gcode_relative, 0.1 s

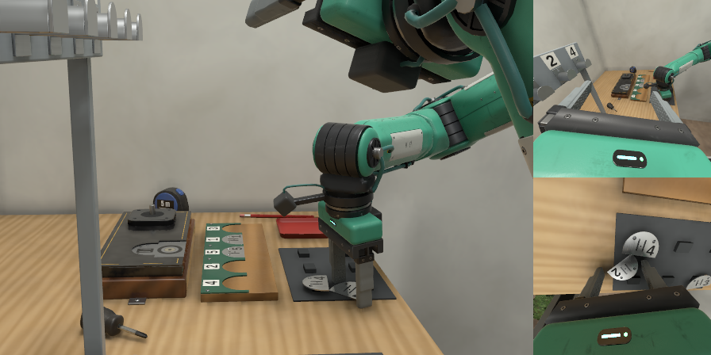R 452 -283 17, -8 -13 -99, 35 -93 9, 70. L 527 62 362, 41 -90 -15, -87 -34 -36, 110. Camera 569 557 356, 1 -98 -21, -100 -1 1

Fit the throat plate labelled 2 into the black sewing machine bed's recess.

T1 G91 G1 X0.0 Y0.0 Z0.0 A0.0 B0.0 C0.0 S47.8
